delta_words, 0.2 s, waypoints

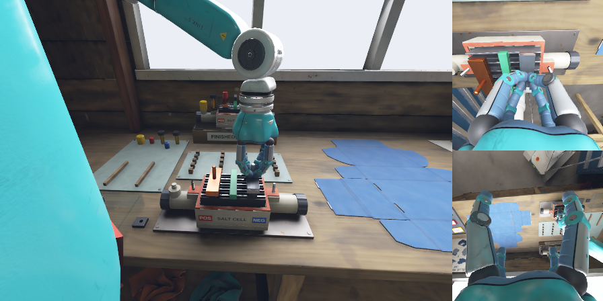R 254 -153 140, 0 100 0, -61 0 79, 126, tips 0 -73 123, 72 0 123, 0 72 123, -72 0 123. L 56 217 320, 2 100 -4, 75 1 66, 2, tips 0 6 122, 7 0 123, 0 -9 123, -9 0 123. Base. Head 53 28. Camera 328, 0 47 88, 100 0 0

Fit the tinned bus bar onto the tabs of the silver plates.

R right 0 tipaway 0m500500500 L right 1 down 3 close 2t500497498i496499498m501506497r506499497 B500500500
